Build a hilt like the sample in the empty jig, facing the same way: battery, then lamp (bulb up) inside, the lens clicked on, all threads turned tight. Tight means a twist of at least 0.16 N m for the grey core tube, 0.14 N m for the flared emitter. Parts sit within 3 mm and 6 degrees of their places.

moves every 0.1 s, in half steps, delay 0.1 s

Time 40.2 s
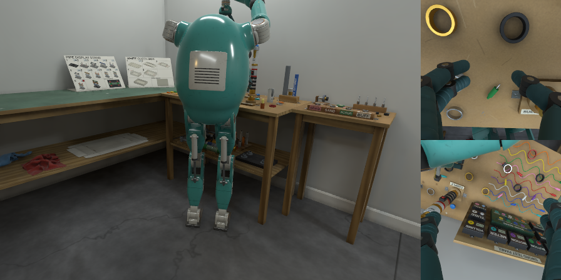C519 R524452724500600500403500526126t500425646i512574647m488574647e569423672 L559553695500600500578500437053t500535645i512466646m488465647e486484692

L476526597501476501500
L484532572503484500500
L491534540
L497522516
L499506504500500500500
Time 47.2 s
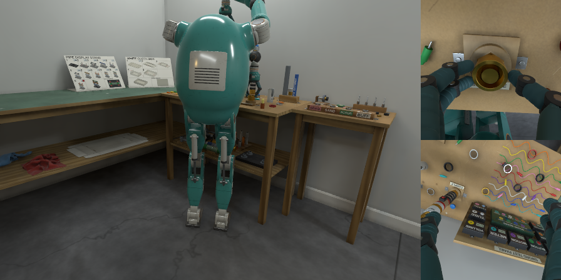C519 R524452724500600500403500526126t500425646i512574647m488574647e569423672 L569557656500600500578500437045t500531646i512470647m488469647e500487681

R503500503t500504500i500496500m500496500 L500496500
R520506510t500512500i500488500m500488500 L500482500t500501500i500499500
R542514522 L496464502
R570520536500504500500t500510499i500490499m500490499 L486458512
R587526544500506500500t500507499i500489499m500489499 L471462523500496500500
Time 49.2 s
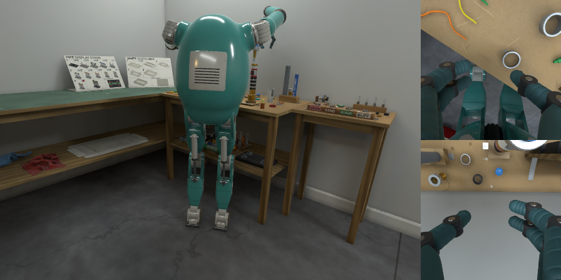C519 R606480745504600506420500560048t500466645i512531646m488531646e604440669 L503543680501600500600499491049t500534646i512467647m488467647e431480701

R544602496503516497500 L450500498
R535604497503516497500 L476498500
R527606497501516499500 L492500500
R521610498501514499500e521542495
R518608498503514497500e515540495
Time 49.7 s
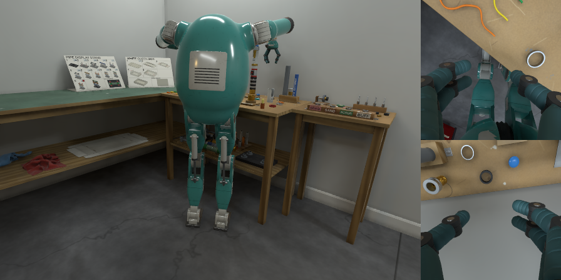C519 R618507743507599507430500571054t500464645i512535646m488535646e615453665 L491543679500600500600499496049t500534646i512467647m488467647e419478697

R515610498503516497500e511546499
R511608499504516498500e504550501
R507614498501514499500e499554507
R506608500501510499500e493554507
R504612498501508499500e488558510
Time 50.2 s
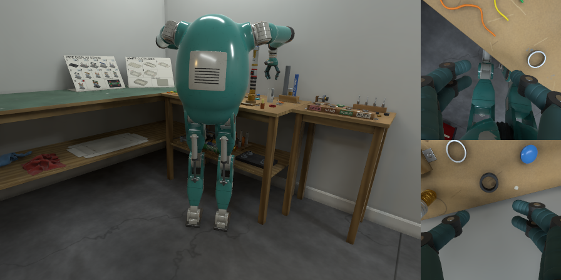C519 R622537743510599508440500580054t500464645i512535646m488535646e617465665 L491543679500600500600500496049t500534646i512467647m488467647e419478697

R503602500503506500500
R500582500
R500560500
R501526501501500499500
R500508500
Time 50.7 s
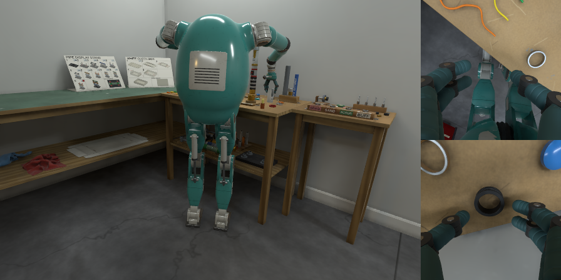C519 R622561743511599508444500583054t500464645i512535646m488535646e614479668 L491543679500600500600500496049t500534646i512467647m488467647e419478697

hold
hold
R501510496
R502520491
R501526493
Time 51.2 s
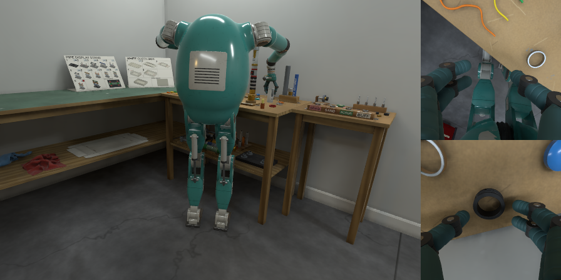C519 R622563743512599508444500583054t500464645i512535646m488535646e613480668 L491543679500600500600500496049t500534646i512467647m488467647e419478697

R500522497
hold
R500504500
Rt500504500i500496500m500496500
Rt500507501i500494501m500494501
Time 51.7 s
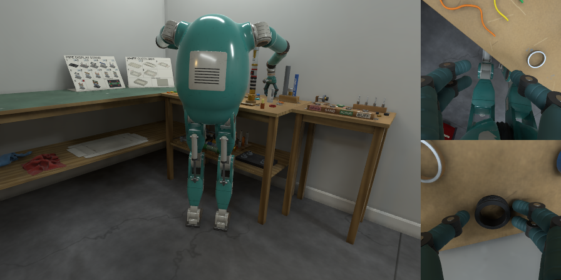C519 R623567742512599508444500583054t500464645i512535646m488535646e613482667 L491543679500600500600500496049t500534646i512467647m488467647e419478697

Rt500503500i500498500m500498500
Rt500502500i500498500m500498500
Rt500505500i500495500m500495500
Rt500505500i500495500m500495500
Rt500504500i500495500m500495500
Ri500499500m500499500
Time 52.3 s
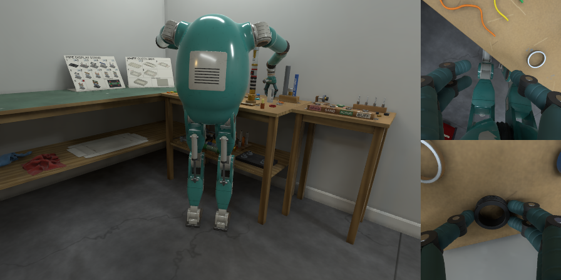C519 R623567742511599508444500583041t500471646i512528647m488529647e613483667 L491543679500600500600500496049t500534646i512467647m488467647e419478697

Rt500506498i500497499m500497499
Rt500509497i500495498m500494498
R500496500
R500480497t500509498i500493499m500492499
R498460487
R495446461499498501500
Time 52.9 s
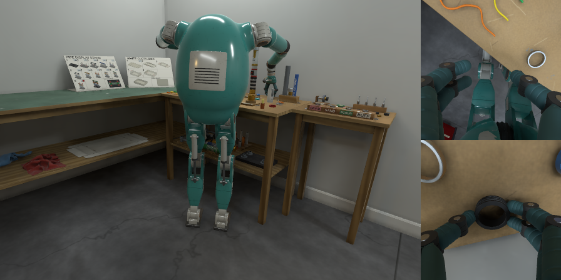C519 R622566742511599508444500583039t500473645i512528646m488528646e614481667 L491543679500600500600500496049t500534646i512467647m488467647e419478697

R490442431497496503500t500508498e565434446
R486446411496496504500e566434433 L501500499
R483450403495494506500e560442428
R477452403495492506500e550450427
R470454405495492506500e542456430
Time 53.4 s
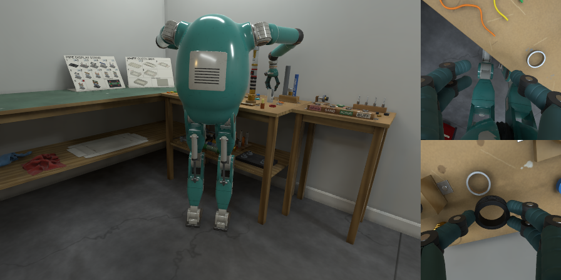C519 R619551724509599507441500581039t500472645i512527647m488528647e630466652 L491543679500600500600500496049t500534646i512467647m488467647e419478697

R456452414495492506500e530460441
R443454423493492507500
R428450440493492507500
R418456447493494507500
R411456452495494506500
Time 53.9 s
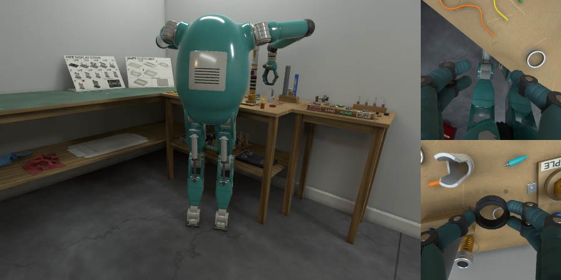C519 R606539702504600503435500576039t500472645i512527647m488528647e637456638 L491543679500600500600500496049t500534646i512467647m488467647e419478697

R417458454496494504500
R435466465
R455478475
R478488488
R493496496
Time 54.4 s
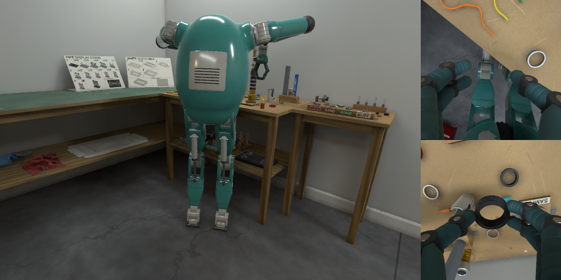C519 R587529691501600501432500573038t500472645i512527647m488528647e636452638 L491543679500600500600500496049t500534646i512467647m488467647e419478697

R500500500499500501500
hold
hold
B499500499
B495497489
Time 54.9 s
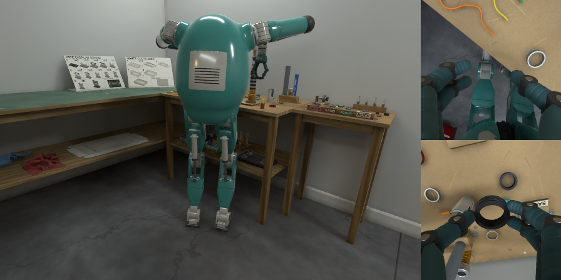C519 R586529691500600500432500573038t500472645i512527647m488528647e636452638 L491543679500600500600500496049t500534646i512467647m488467647e419478697

B487492471
B479488455
B475486449
B478488455
B486492470
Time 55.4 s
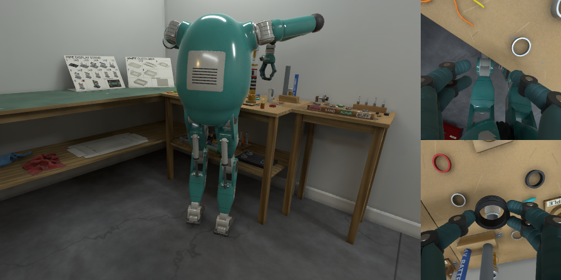C519 R599529673500600500441500581038t500472645i512527647m488528647e642452615 L502543672500600500599500484049t500534646i512467647m488467647e433478698

hold
hold
hold
hold
hold
